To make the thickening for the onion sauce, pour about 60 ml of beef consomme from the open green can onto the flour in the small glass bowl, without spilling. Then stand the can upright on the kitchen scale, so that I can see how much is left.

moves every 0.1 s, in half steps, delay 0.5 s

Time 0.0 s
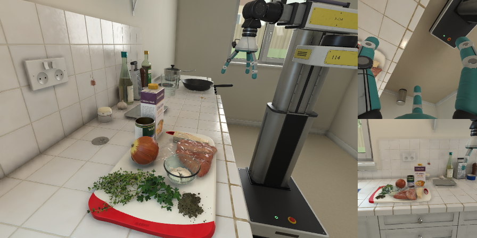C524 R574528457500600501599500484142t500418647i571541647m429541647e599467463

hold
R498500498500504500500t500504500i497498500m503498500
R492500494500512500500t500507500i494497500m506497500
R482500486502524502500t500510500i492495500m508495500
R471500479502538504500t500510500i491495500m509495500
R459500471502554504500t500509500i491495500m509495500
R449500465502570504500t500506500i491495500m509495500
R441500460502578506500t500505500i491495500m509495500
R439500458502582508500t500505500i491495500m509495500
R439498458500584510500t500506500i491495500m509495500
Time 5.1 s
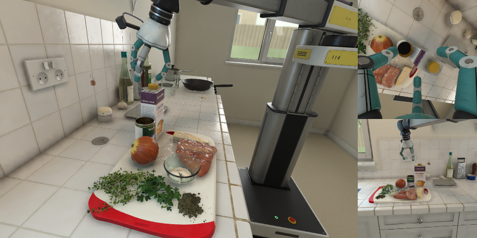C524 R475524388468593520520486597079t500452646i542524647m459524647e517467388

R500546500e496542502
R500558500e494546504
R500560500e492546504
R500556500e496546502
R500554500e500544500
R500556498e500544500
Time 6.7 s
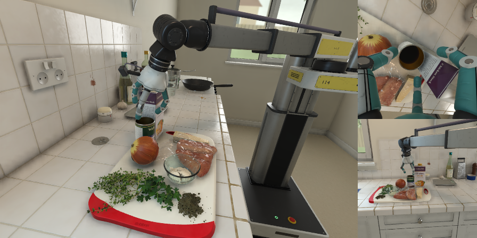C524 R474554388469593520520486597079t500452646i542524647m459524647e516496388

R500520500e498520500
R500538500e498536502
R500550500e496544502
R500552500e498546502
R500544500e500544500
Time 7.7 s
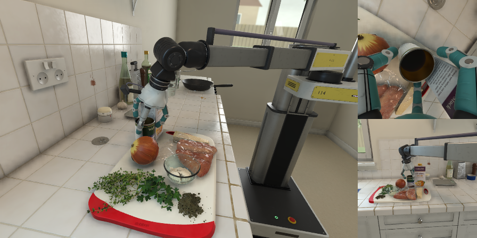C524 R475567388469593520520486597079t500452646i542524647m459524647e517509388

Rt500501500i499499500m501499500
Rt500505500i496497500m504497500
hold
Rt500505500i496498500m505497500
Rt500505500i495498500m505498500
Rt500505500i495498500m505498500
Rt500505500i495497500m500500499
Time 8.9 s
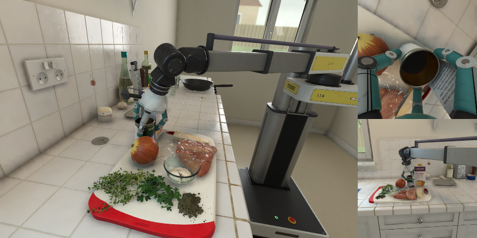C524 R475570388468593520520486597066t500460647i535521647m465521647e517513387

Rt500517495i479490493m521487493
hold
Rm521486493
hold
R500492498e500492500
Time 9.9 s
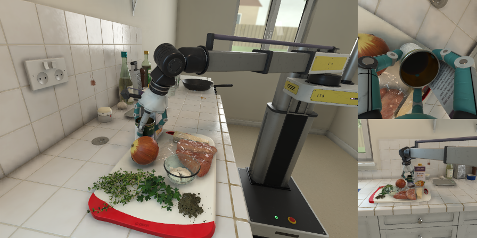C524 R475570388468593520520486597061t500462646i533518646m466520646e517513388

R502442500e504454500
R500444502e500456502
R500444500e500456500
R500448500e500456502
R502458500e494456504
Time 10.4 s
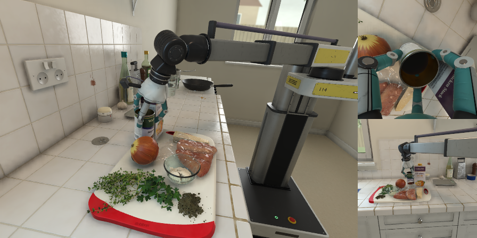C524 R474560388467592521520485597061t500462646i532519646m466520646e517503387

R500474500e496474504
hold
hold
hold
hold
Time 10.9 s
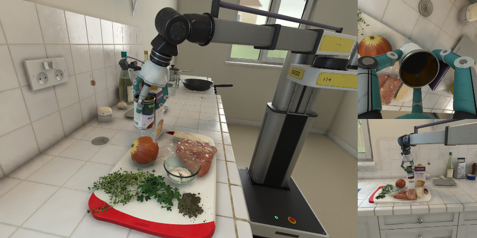C524 R474548388467592521520485597061t500462646i532519646m465520646e517491387

R506500494
R512500484
R523500467500498500500
R531500455496496502500
R539500443486492504500
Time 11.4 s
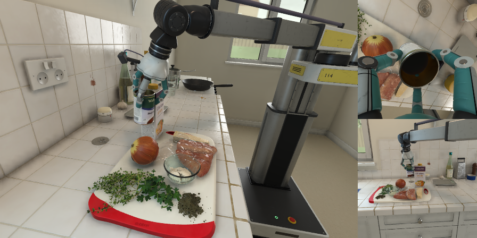C524 R474545388468593520520486597061t500462646i532519646m465520646e517488387

R542500435476488507500i480491493m522486492
R540496437472486509500
R535492443470488511500
R533488447468488513500
R531482449466488513500
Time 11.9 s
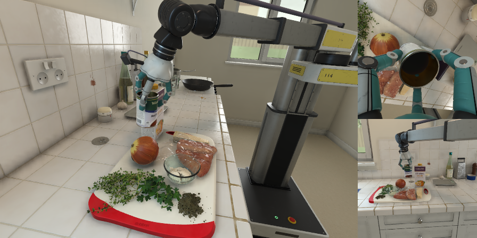C524 R478545382468593519518487597061t500462646i532519646m465520646e521488383

R531476451468488513500
R531472453468488513500i482490494
R531468451468488515500
R531464451468490515500
R531462449470492513500
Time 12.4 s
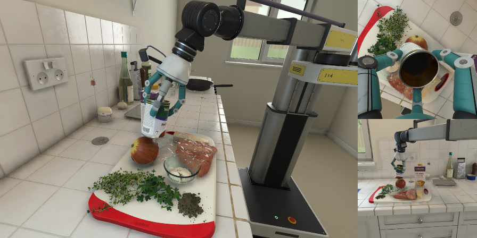C524 R488544365459591492507512599061t500462646i531519646m465519646e535488383

R531462449472494513500
R529468453478496511500
R527474461482496506500
R517482474488498504500
R512488484
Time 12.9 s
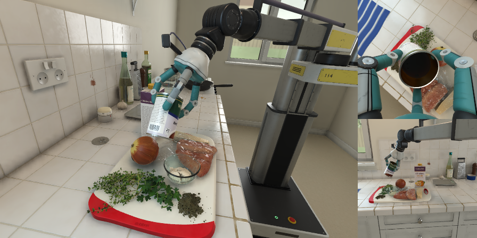C524 R496536351450578463494540592061t500462646i532519646m465519646e548488387

R506494492498500500500
R502498498498500500500
hold
hold
hold
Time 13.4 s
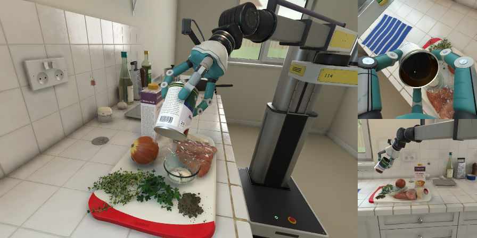C524 R502528340446566447487555583061t500462646i532519646m465519646e556488386

hold
hold
hold
hold
hold
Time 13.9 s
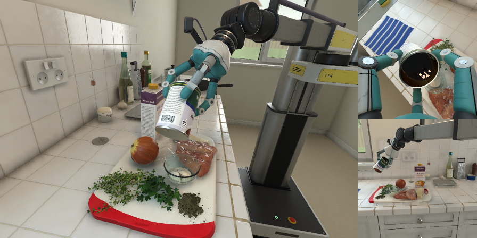C524 R503528338446565447487556582061t500462646i532519646m465519646e557488385

hold
hold
hold
R500502500
R500510500t499517495i483490494m522487492e500514500
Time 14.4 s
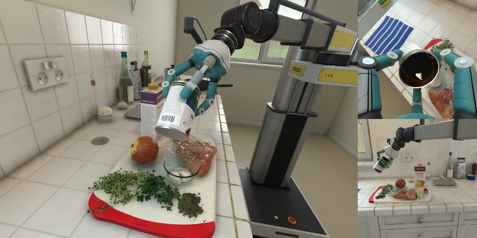C524 R503528338446565447487556582061t500462646i532519646m465519646e557488385

R502524500e500528502
R502540500e500538500
R502552500e498546498
R500558500e496546496
R500554500e496546498
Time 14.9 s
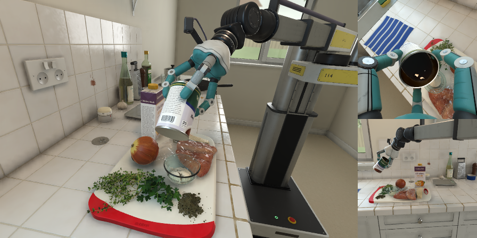C524 R503528338446565447487556582061t500462646i532519646m465519646e557488385

R500550500e498544500
R502550502e500544502
R500550502e500544500
R500550500e500544500
R500550500e500544500
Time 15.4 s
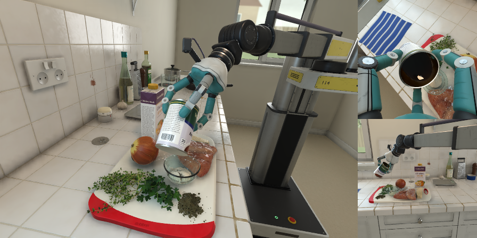C524 R503539338447566448487555582061t500462646i532519646m465520646e557498385

R502550500e500544500
R502548502e500544502
R500540500e502544504
R500526500t499517495i483491495m523486492e502534504
hold
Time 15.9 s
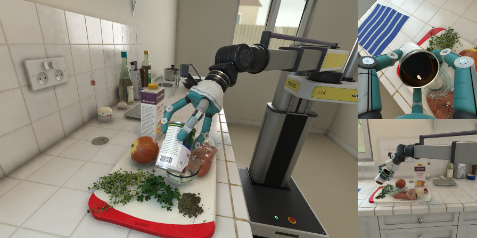C524 R503551338447567448487555583061t500462646i532519646m465520646e556510385

hold
hold
hold
hold
hold
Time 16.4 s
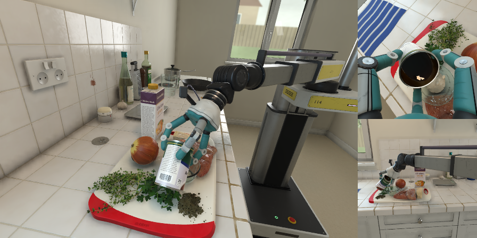C524 R503562338446565447487556582061t500462646i532519646m466520646e557522385

hold
hold
hold
hold
R500494498494502500500
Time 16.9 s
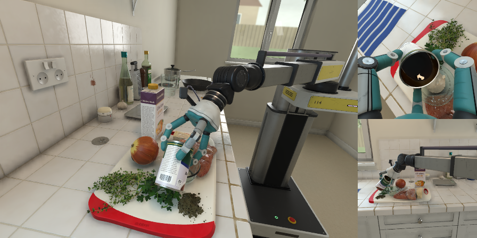C524 R503562338446565447487556582061t500462646i532519646m466520646e557522385

R500490496490504498500
R500492498488508494500
R502494500486512490500
R502494500486514490500
R500494500486512490500
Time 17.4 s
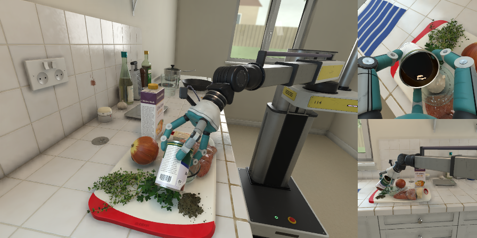C524 R503562338446565447487556582061t500462646i532519646m466520646e557522385

R500496500490508492500
R500498502492506494500
R502498502494506496500t500517495i479488493m523486492
R502498502494504496500
R500498500494504496500
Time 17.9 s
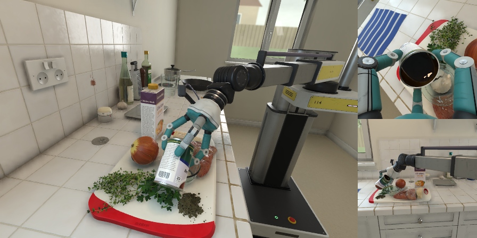C524 R503560338445562444497565576061t500462646i532519646m466520646e558522386

R500498500496504496500
R500498500496504496500
R502498502496504496500
R500498502494504496500
R500498500494504496500
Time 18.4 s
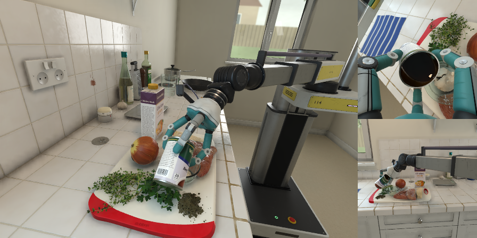C524 R503560338445562443505570571061t500462646i532519646m466520646e558522387

R500498500494504496500
R502498500496504496500
R502498502496504496500
R502498502496502496500
R500498502494502496500
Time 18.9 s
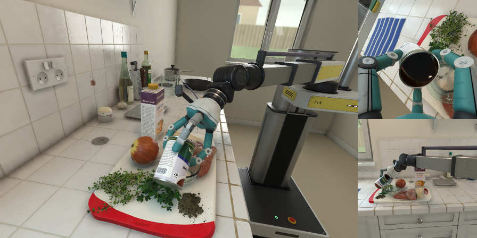C524 R503559338445561443511573568060t500462646i532518646m466520646e557522387

R500498500494504496500
R500498500
R500498500496504498500
R500498502494504496500
R502498502494504496500
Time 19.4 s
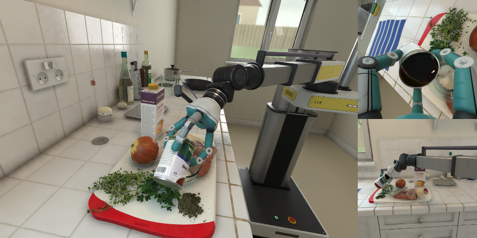C524 R503559338446561442515575564060t500462646i532518646m466520646e557522388

R502498502494502496500
R500498500496502496500
R500498500496504496500
R500498500496504496500
R502498502496502496500
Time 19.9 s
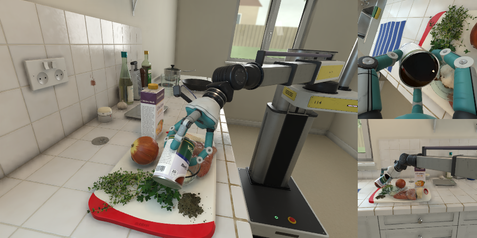C524 R503559338446560441520577561060t500462646i532518646m466520646e557522388

R500498502496502496500
R500498502494504496500
hold
R500498502496502498500
R500498500496502496500
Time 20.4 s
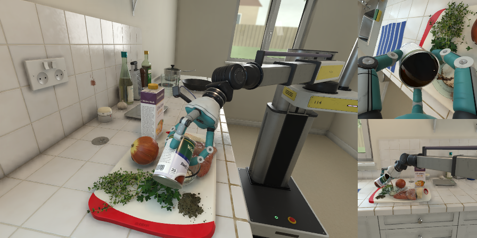C524 R503559338447560441525578557060t500462646i532518646m466520646e557522388

R500498500494504496500
R502498500496504496500
R502498502496502496500
R500498502496502496500
R500498502496502496500
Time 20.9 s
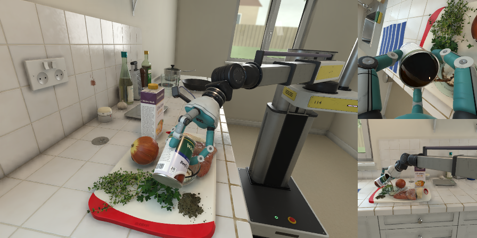C524 R503558338447560440529579554060t500462646i532518646m466520646e557522389

R500498500496502496500
R500498500496502496500
R500498500496502496500
R502498500496504496500
R502498502496504496500
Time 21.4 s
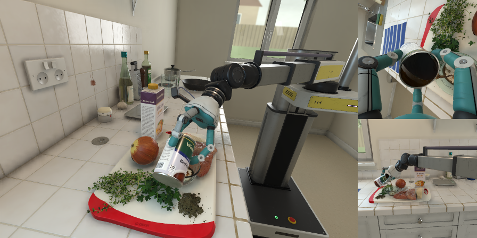C524 R503558338448559439533580550060t500462646i532518646m466520646e556522390

R502498502496502498500
R500498502496502498500
R500498500496502496500
R500498500496502496500
R500498500496502496500
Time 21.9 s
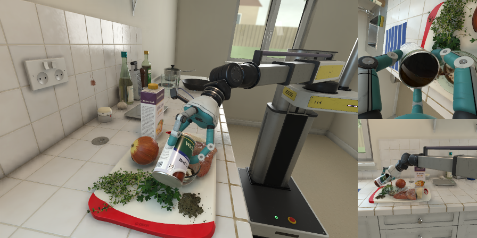C524 R503558338448559438537581546060t500462646i532518646m466520646e556522390

R500498500496502496500
R502498500496502496500
R502498500496502496500
R500498502496502496500
R500498502496502498500
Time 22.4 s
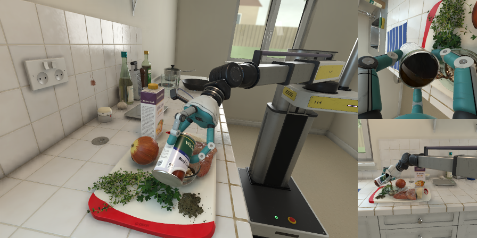C524 R503558339449559437541581542060t500462646i532518646m466520646e556522391

hold
hold
hold
hold
hold
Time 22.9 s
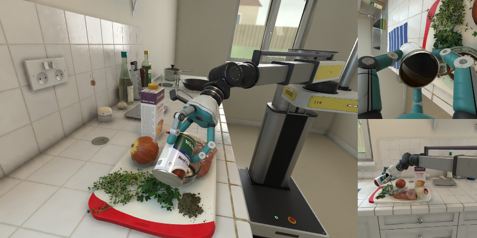C524 R503558339450558436545581539060t500462646i532518646m466520646e555522391

hold
hold
R500500500
R500500500502498502500
R500500500506496506500
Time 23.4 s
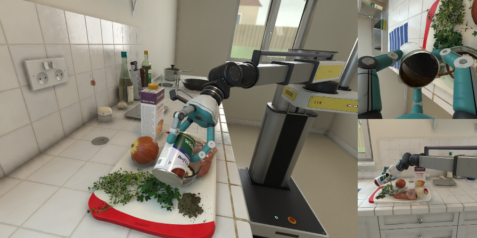C524 R503558339450558436545581538060t500462646i532518646m466520646e555522392

R500502498510492514500
R500502498516490518500
R500504498521488519500
R500502498521486521500
R500502498521484521500
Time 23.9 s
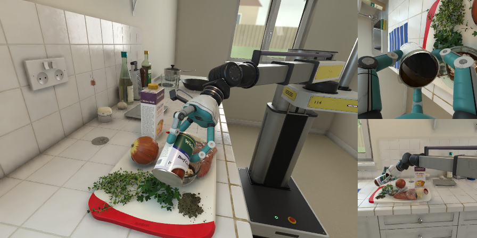C524 R503558339450558436544581539060t500462646i532518646m466520646e555522391

R500504498519486520500
R500504500514490514500
R502502500508492508500
R502498500504496504500
hold
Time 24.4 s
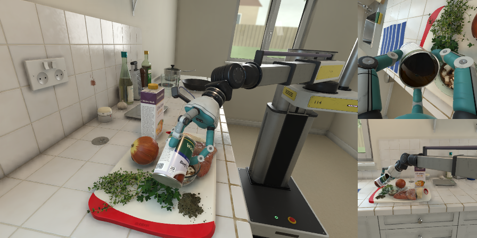C524 R503559338447560440527579555060t500462646i532518646m466520646e557522389

R500498500
hold
hold
hold
hold
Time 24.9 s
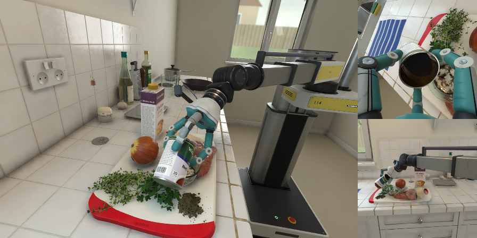C524 R503559338446561442514575565060t500462646i532518646m466520646e558522388

hold
hold
hold
hold
hold
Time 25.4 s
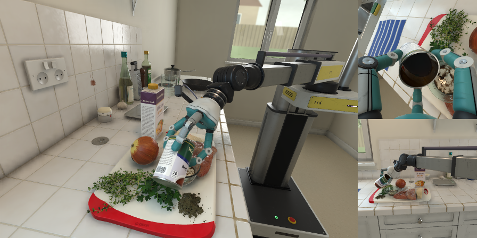C524 R503559338445561442514575565060t500462646i532518646m466520646e558522388

hold
hold
hold
hold
hold
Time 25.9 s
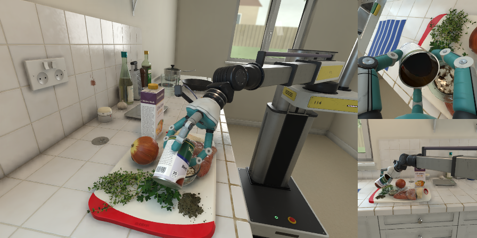C524 R503559338445561442514575565060t500462646i532518646m466520646e558522388

hold
hold
hold
hold
R500496500
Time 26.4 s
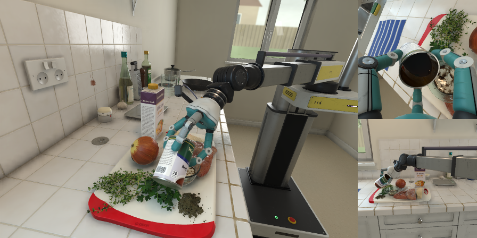C524 R503559338445561442514575565060t500462646i532518646m466520646e558522388

R500486500e500486500
R500472500e500472500
R502456500e502462502
R502444500e504456504
R502440500e504454506
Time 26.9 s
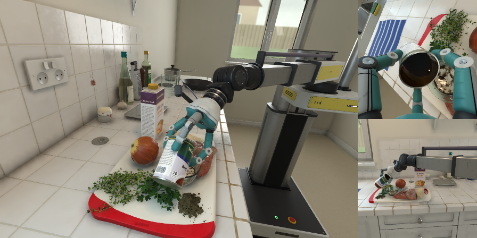C524 R503559338445561442514575565060t500462646i532518646m466520646e558522388

R500442502e502454504
R500446502e500456502
R500446500e500456502
R500448500e500456500
R500450500e500456500
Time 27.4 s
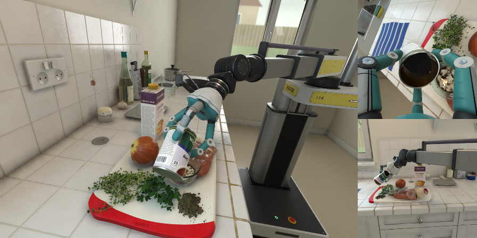C524 R503551338445560442513575565060t500462646i532518646m466520646e558514388

R500450500e500456500
R500454500e498456498
R500466500e498462498
R500482500e498480498
hold
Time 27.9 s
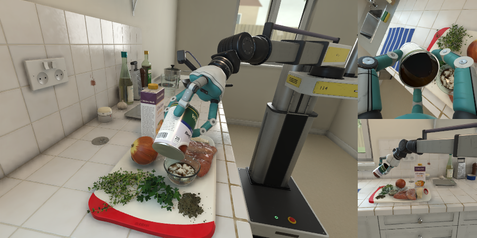C524 R503538338445559441513576564060t500462646i532518646m466520646e558502388

hold
hold
hold
hold
hold
